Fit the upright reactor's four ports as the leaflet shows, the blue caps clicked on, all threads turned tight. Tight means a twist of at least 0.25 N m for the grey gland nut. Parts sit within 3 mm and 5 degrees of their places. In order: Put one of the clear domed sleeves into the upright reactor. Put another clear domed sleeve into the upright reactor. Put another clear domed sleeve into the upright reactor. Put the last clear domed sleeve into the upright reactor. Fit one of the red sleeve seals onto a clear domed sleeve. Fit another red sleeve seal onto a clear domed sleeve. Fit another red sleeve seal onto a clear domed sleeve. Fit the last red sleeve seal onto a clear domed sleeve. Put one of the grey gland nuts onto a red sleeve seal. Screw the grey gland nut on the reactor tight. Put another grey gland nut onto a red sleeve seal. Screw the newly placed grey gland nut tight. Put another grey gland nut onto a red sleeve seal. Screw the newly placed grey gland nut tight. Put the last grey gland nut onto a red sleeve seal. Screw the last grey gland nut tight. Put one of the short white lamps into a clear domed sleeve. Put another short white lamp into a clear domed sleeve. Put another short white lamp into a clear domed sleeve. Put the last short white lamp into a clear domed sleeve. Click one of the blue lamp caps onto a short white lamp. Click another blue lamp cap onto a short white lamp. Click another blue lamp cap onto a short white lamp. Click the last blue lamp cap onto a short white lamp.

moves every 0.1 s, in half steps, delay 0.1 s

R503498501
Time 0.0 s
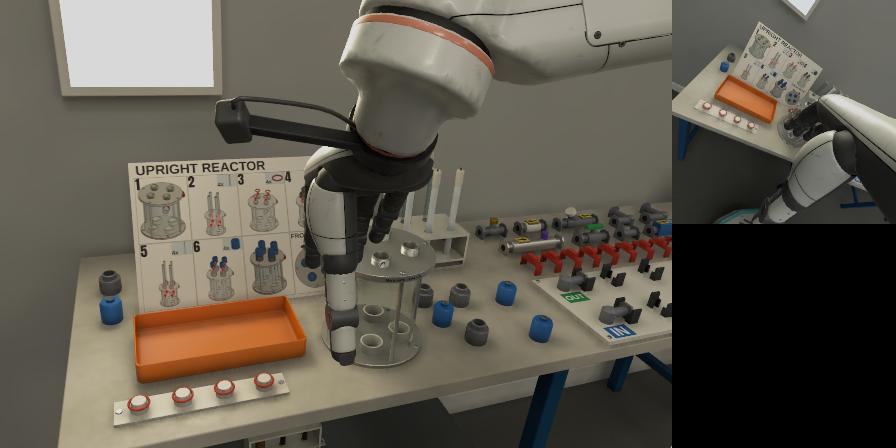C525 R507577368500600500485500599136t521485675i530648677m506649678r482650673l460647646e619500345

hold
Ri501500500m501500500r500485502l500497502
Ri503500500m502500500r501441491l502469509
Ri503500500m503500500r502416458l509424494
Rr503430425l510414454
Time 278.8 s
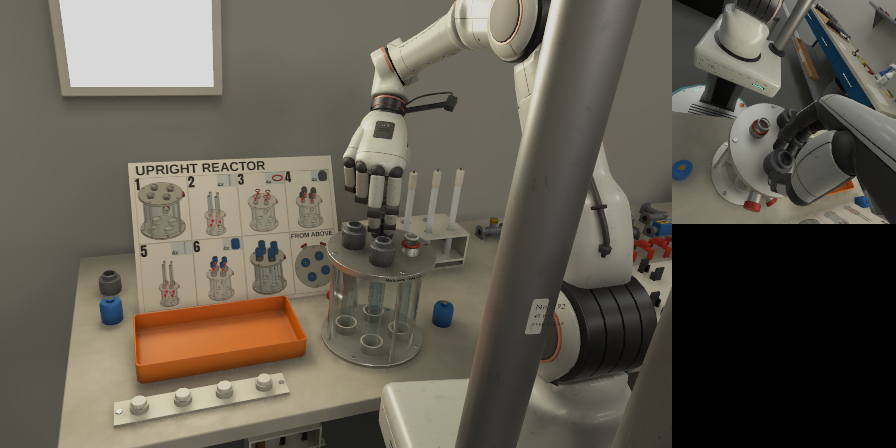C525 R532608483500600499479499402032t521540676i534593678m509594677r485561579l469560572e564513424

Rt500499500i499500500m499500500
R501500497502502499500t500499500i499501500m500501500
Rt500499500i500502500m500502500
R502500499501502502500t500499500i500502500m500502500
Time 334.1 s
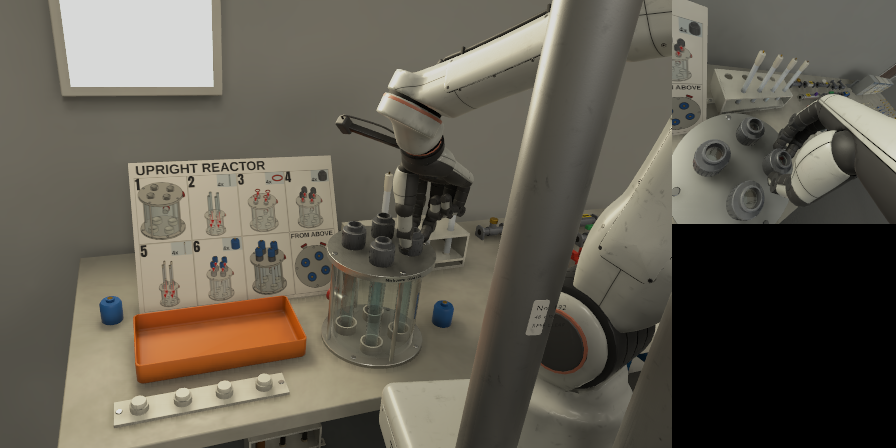C525 R544608468499600501558500582032t521540676i534593678m509593677r486557590l470556581e590502366

R501500502497596499500t505536488r499500496l501501497
R501500502497596499500t506536487r499501496l500501497
R503500501497596499500m500485494r500501496l500501497
R503500501498596501500
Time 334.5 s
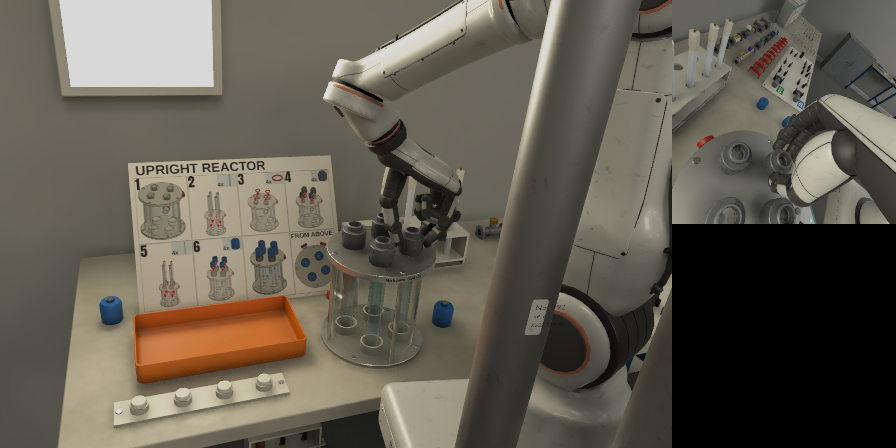C525 R543608469500600501598500521031t520540676i534592678m508592677r486557586l470557577e574500385

R503500501496598502500r500501496l500501497
R504500503496594502500
R504500503498596501500
R504500500499594503500i496480493r499502499l500501499
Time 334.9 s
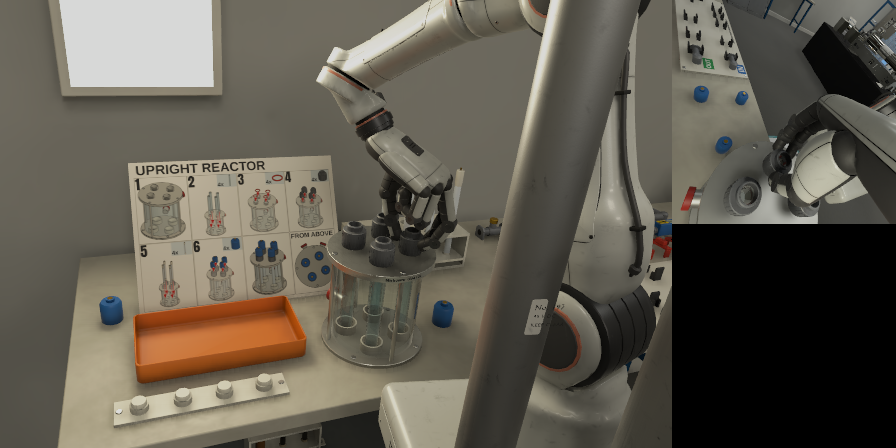C525 R543608469501600501582500443031t519540676i535592678m508593677r486558581l469559573e563505404

R504500500499582503500
R504500498499566503500t511536487m499483493r499502499
R502500499499558503500
R499500498500554504500t517536488i496482494r500502499
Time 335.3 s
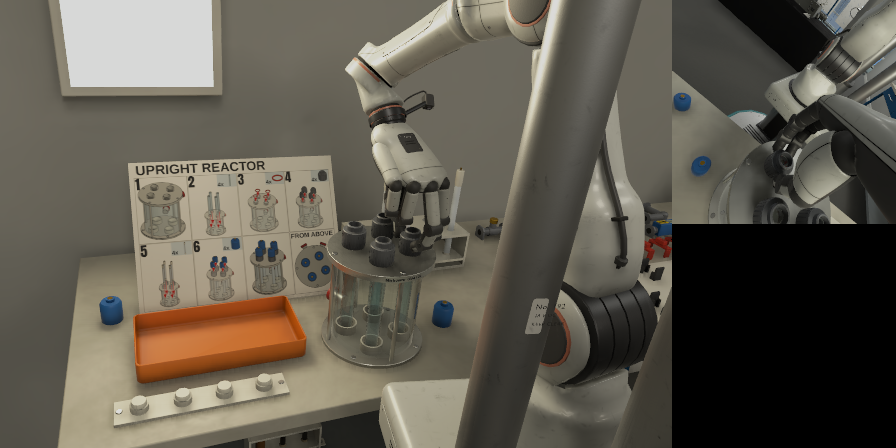C525 R544608469502600500538500408030t512541675i534590678m509594678r485560580l469560573e565507411

R499500498500536504500t520535488m499481492r500501499
hold
R496498497501506502500t523536488
hold
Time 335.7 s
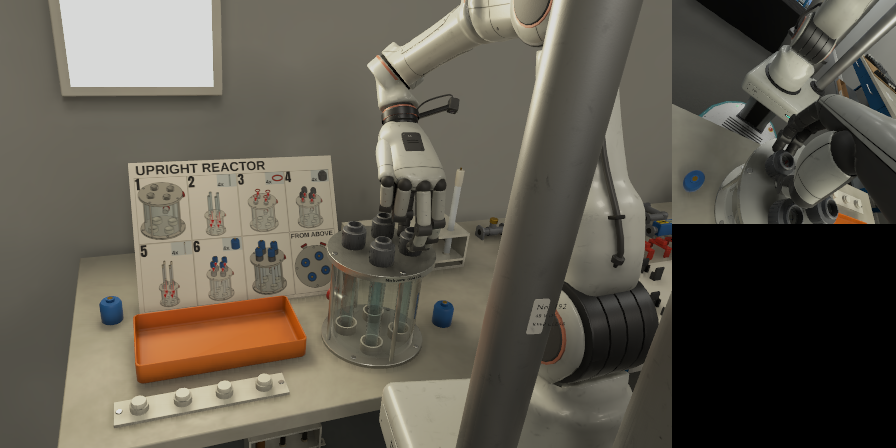C525 R544608469501600499520499402030t510541675i535590677m509595678r486561579l469560572e566507412

Rt519529491i497486495m499484494
Rt508511498i499495499m500494498
R496500497501502502500t499500500i500501500m500501500
Rt499499500m500501500
R497500499501500502500t500498500i499502500m500502500
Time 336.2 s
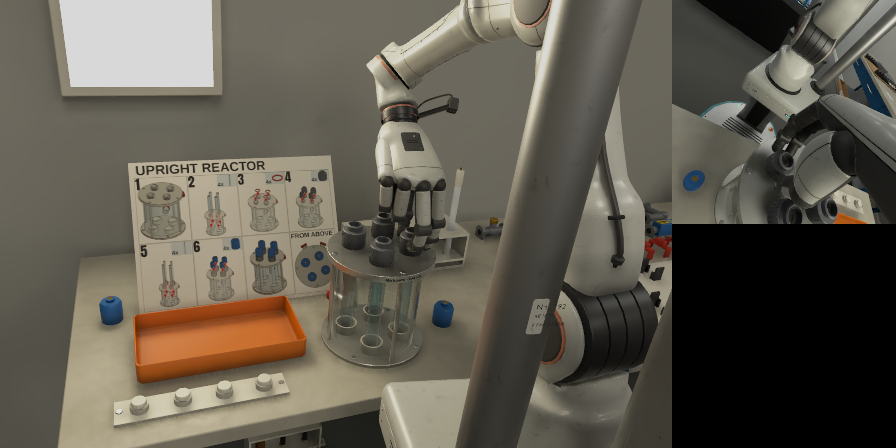C525 R544608469501600499520499402033t510539675i536592678m509596678r486561579l469560572e566507411

Ri499501500m500502500
R502498499t501495500i499504500m500505500r500499501l500499501
R502498499t506494501i499507500r500498506l501497504
Rt508495501i499507500m500502500r500498505l502496506
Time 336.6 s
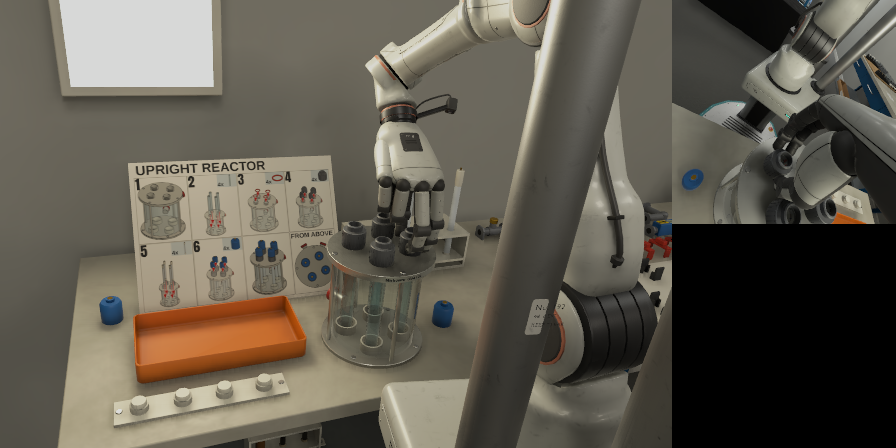C525 R543608469500600500520500402041t511536675i535596678m509600678r486560580l468559573e566507411

R502498499501498502500t510503501i499497500m500497500r500498512l501497511
R503482501501488502500t506506501i499495500m500495500r500498510
R504464503500474500500i500495500m500495500
R509452513500456500500t501504500i500499500m500495500
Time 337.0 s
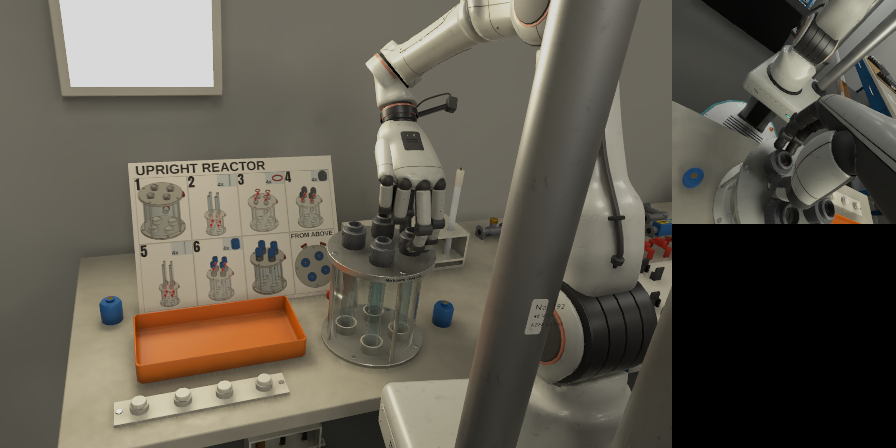C525 R544605470500600500527500404038t521537677i534596678m509598678r486557593l469555584e566506410

R516446528499442498500t501507498i500495499m500496499r500500499l501500499
R524454548499434498500t502517495i499490497m500492497r500500496l501501496
R533470566501432497500t500501500i500499500m500499500r500501500l501500500
R539484579501432497500t500505499i500498500m500496499r500501498l500500499
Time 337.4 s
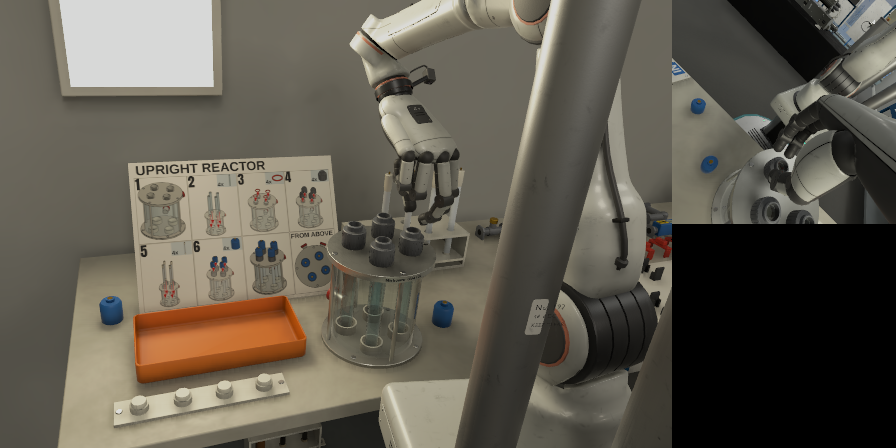C525 R547596476499600500561500421024t522546675i533590677m509592677r486557592l470556583e565506409

R543488586501430497500t499490503i501505502m500503502r500500502l500500502
R545490590502430499500l500500501
R545490590502430499500
R546490589504430498500i500501500r500500501
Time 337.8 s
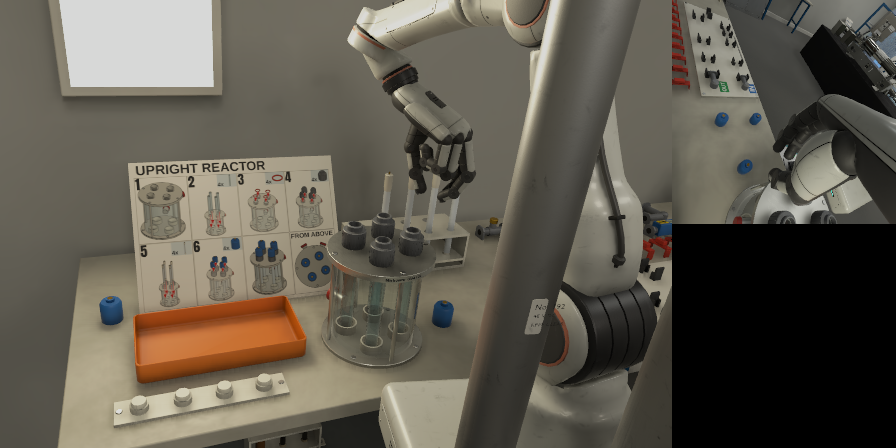C525 R556593497499600498595501468030t521541676i534593678m509592678r486557593l470556584e565507411

R545490587504432500500
R545488587504432500500
R546488589504430500500
R545490590506428499500
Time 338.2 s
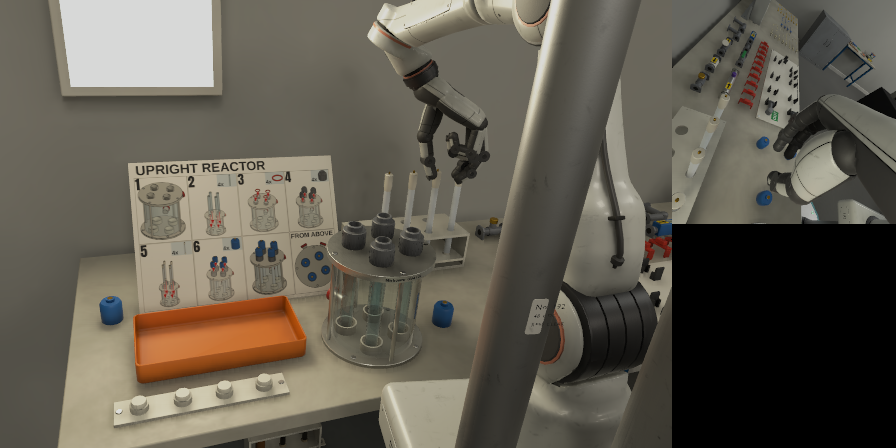C525 R566591516499600498598501520032t521540677i534593678m509593678r486557594l470556584e568506410

R545490587506430499500
R545488585504432500500
R545490585505432502500
R542496580507434501500
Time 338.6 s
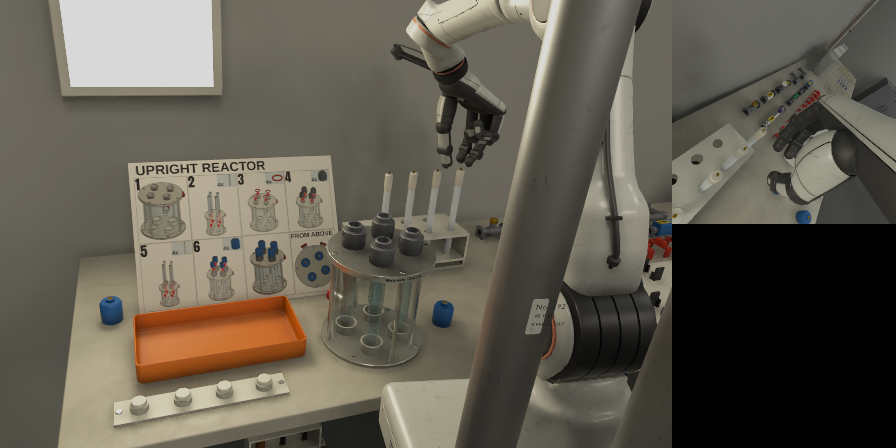C525 R575590536500600497574502567032t521540677i534593678m509593678r486557594l470556584e573506412

R537502564507442501500
R526512543507454501500
R514520520507466501500
R504516504504482500500
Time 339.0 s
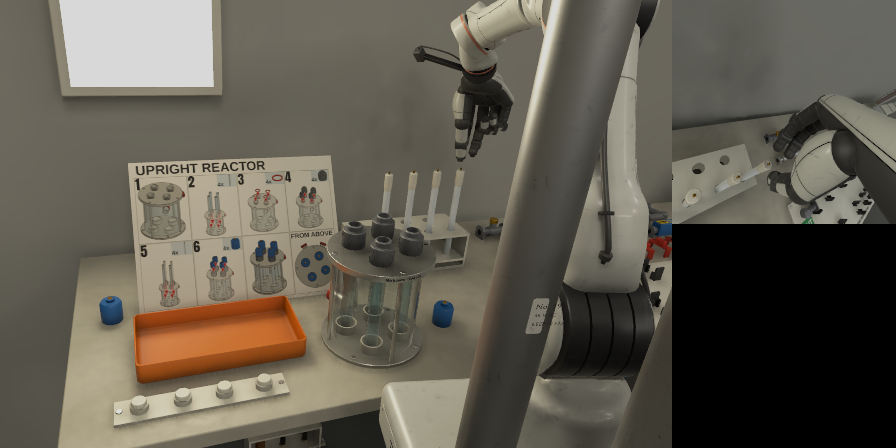C525 R581592548500600498542502591032t521540677i534593678m509593678r486557594l470556584e577508416

hold
R502498499503500501500
hold
hold
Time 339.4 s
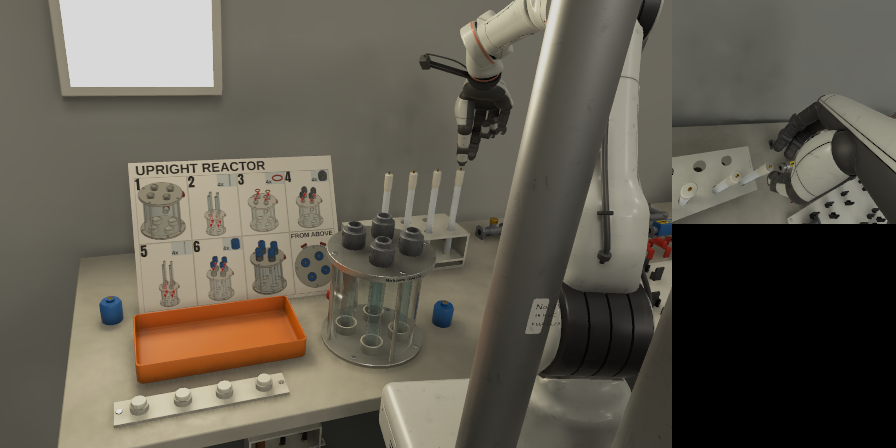C525 R581593549500600500537500593032t521540677i534593678m509593678r486557594l470556584e577508415

hold
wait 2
R498500496
hold
hold
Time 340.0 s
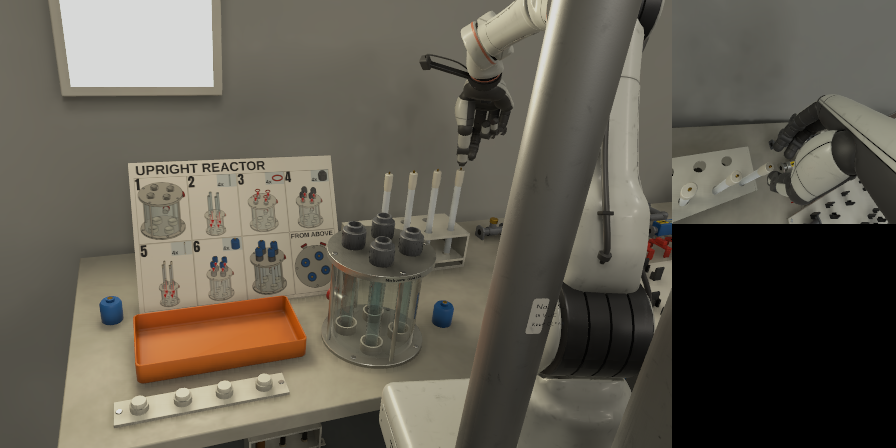C525 R581594549500600500537500593032t521540677i534593678m509593678r486557594l470556584e577507415

hold
R499510498
R498522496
R498532496
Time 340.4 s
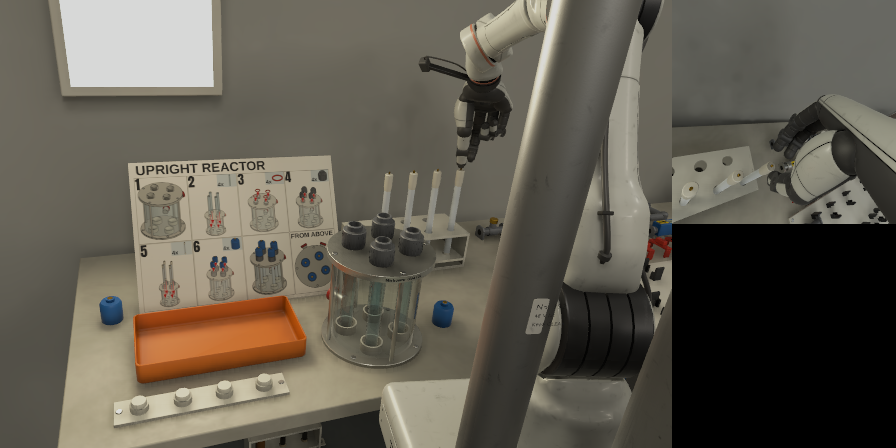C525 R581596549500600500537500593032t521540677i534593678m509593678r486557594l470556584e577508416

R498532496
R498528496
R500520496
R501510497
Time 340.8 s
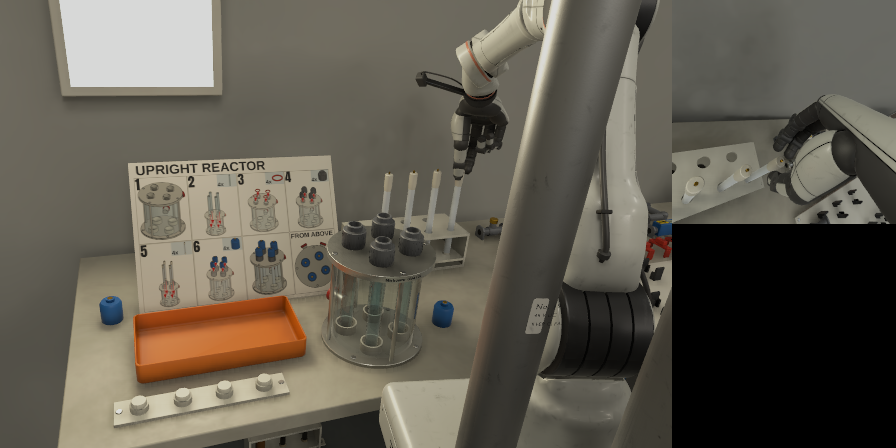C525 R580602549500600500537500593032t521540677i534593678m509593678r486557594l470556584e577508417

R501504497
hold
Rt500503500i500497500m500497500
Rt500506500i500495500m500495500
Ri500495500m500495500
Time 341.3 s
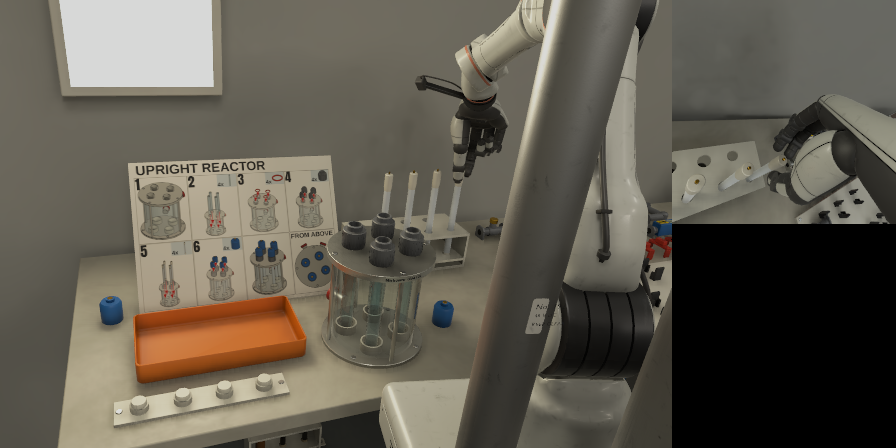C525 R580604548500600500537500593031t521540677i534593678m509592678r486557594l470556584e577508417

Rt500505500i500495500m500495500
Rt500504500i500495500m500495500
Rt500504500i500495500m500495500
Rt500504500i500494500m500494500
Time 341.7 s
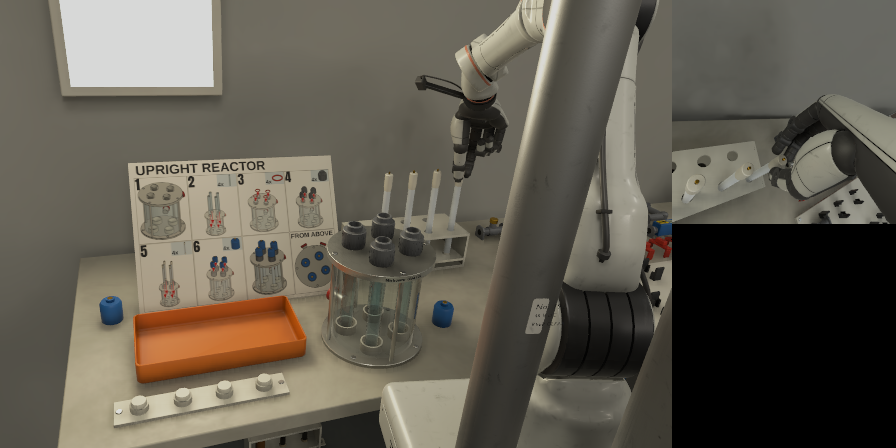C525 R580604548500600500537500593016t522548677i534585678m509585678r486557594l470556584e577508417

Rt500505500i500494500m500494500
Rt499500500i500494500m500494500
Rt500503499i499498499m500498499
Rt500509497i499498498m500497497r500500498l501500498
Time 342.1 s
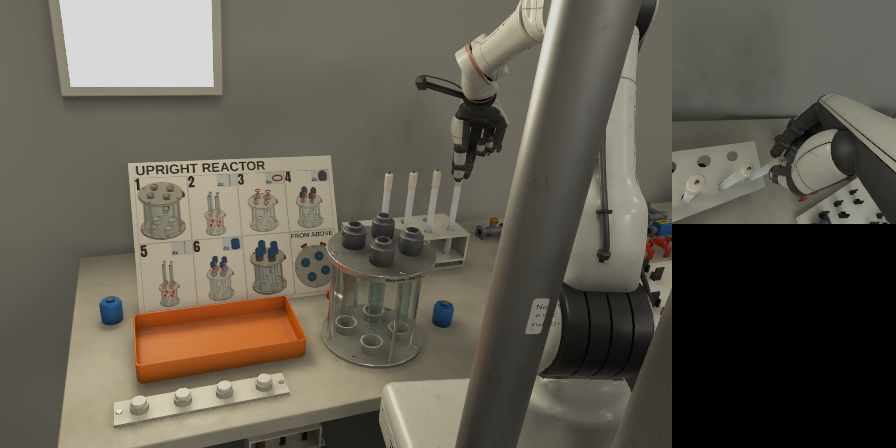C525 R580603548500600500537500593010t521548677i534579679m509579679r486557594l470556584e577508417

Rt501515495i499497498m500497497r500500496l501501496
Ri499495498m500495497r500500496
Rr500500496l501501496
Rt501511497i498494498m499493497r500500496l501501497
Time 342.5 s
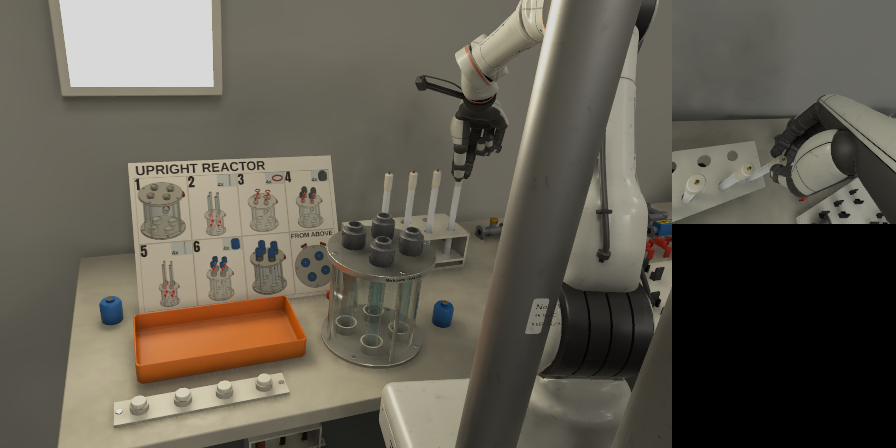C525 R580604548500600500537500593008t522552676i534580678m509581678r486557590l470556581e577508417

Rr500500496l500501497
Rr500501496l500501497
Rr500501496l500501497
hold
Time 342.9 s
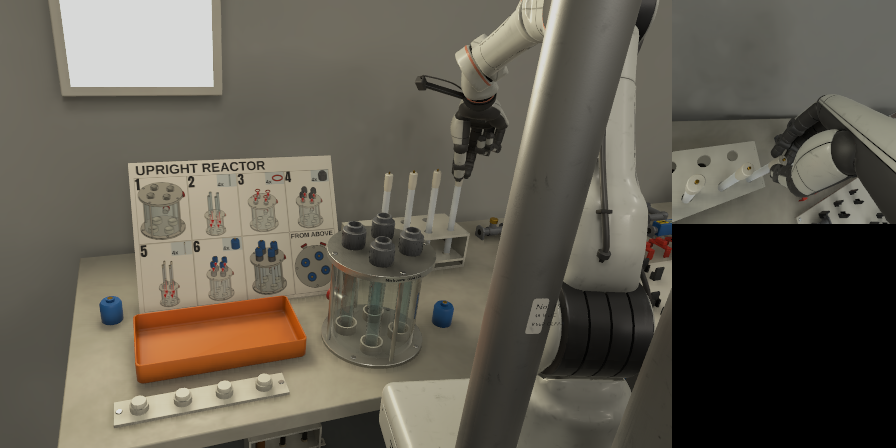C525 R580604548500600500537500593008t522551676i533580678m508580678r486558585l470558576e577508417

R502496499r499501496l500501497
hold
hold
Rm500494498r500502499l500500499
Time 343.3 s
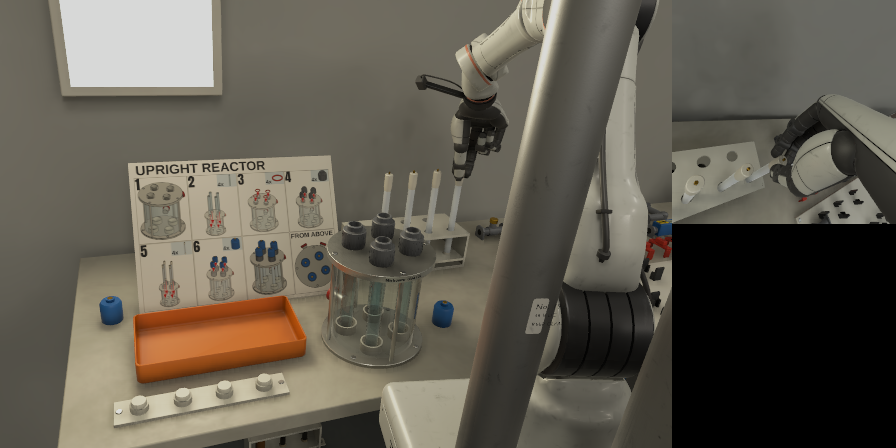C525 R581603549500600500537500593008t522551676i533580678m508580678r486558581l469559573e577508417

hold
hold
R501496497500486500500i499494498r499502499
R501492497500472500500
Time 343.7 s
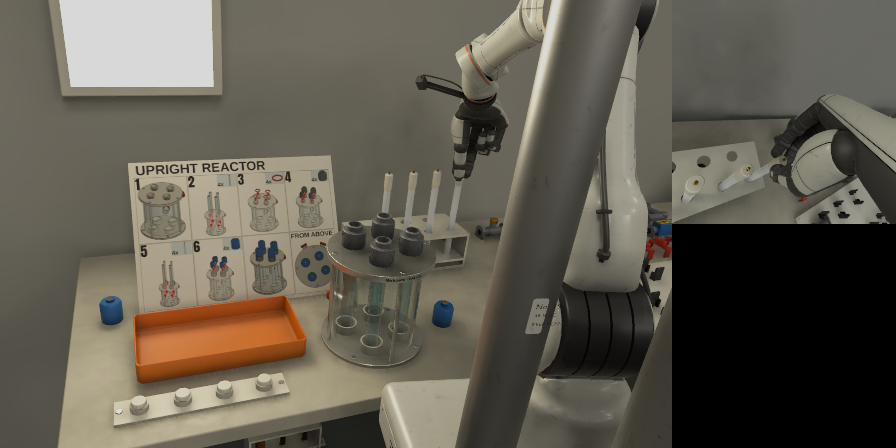C525 R580603548500600500536500593008t522551676i533580678m509580678r486560580l469559572e577508417

R504484498500464500500
R502480499501458502500
R502460499501460502500
R502434499501464502500
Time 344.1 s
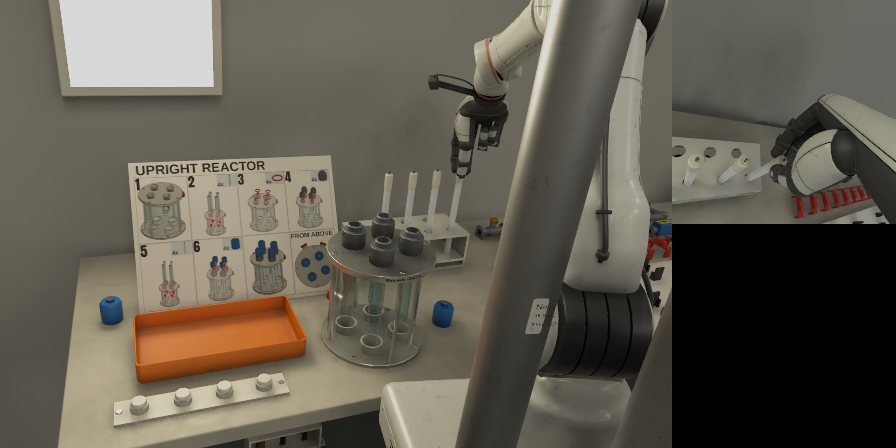C525 R581601548500600499512501599008t522551676i534580678m509580678r485561579l469559572e579508416

R501412497501464502500
R502400499501462502500
R501400497501474502500
R498408492498492501500
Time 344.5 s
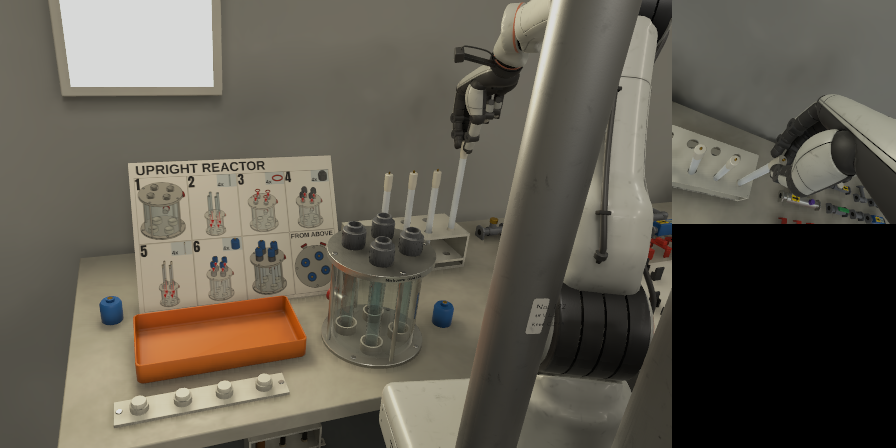C525 R581584549501600500483500599008t522551676i534580678m509580678r485561579l469559572e582507414

R487424473498506501500
R471444447500514500500
R461458426500518500500
R455462418500520500500
